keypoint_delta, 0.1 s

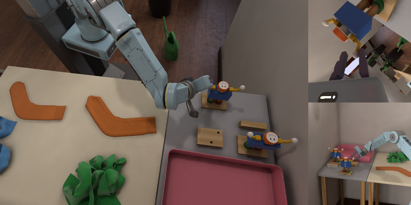R 160 560 343, 74 48 48, -59 80 10, 30. Camera 701, -5 90 44, 100 5 0

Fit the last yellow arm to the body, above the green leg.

R498499499500500500500500500
